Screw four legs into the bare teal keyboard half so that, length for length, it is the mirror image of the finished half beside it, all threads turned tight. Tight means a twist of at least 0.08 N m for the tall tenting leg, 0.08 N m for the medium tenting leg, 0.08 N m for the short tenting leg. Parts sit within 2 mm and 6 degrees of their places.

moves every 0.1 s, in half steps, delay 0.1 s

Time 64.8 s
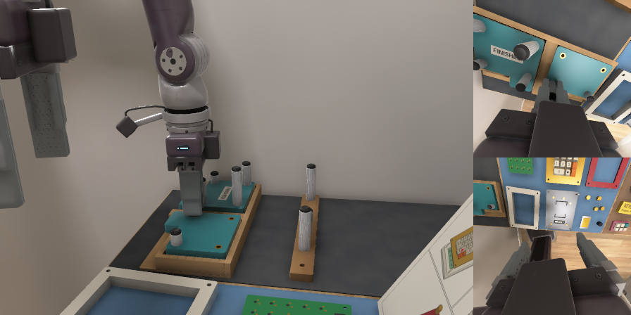C519 R458532331499600500506500400094e428412333 L481578407499600500485500401015e459454412

L497498501501614498500
L499498502501612498500
L499498502503612499500
L499498502501612498500
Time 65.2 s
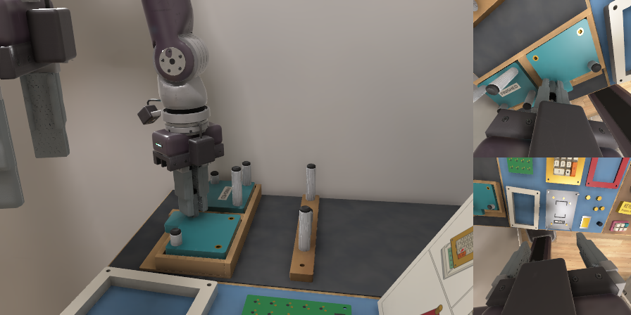C519 R458532331499600500506500400094e428412333 L481578407500600500416500445015e459454412

L499498502501612498500
L499498502501612498500
L500498500501614498500
L500498500501614498500
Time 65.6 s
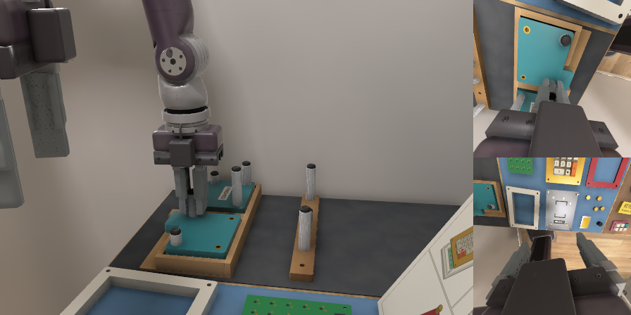C519 R458532331499600500506500400094e428412333 L481578407500600500403500525015e459454412

L500498500501612498500
L499498502501612498500
L499498502501606498500
L499498502501566498500
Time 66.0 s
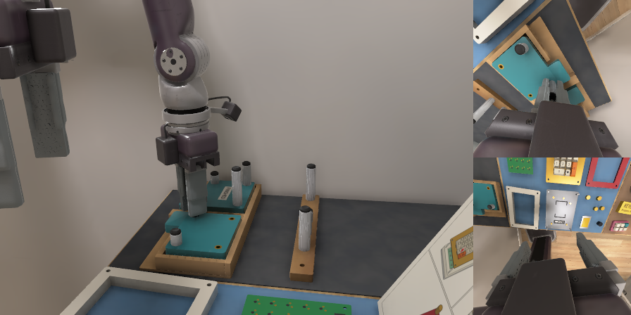C519 R458532331499600500506500400094e428412333 L481578407499600500454500589015e459454412

L499498502501524498500
hold
hold
L500498500500498500510
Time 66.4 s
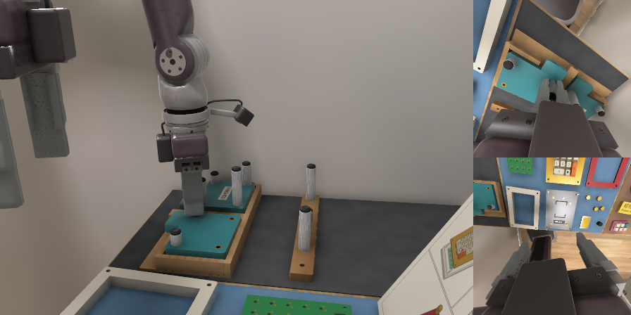C519 R458532331499600500506500400094e428412333 L481578407500600500482500598015e459454412

L500498500500488500509
L497498501499450497500
L497498501499410497500
L497498501500392500500
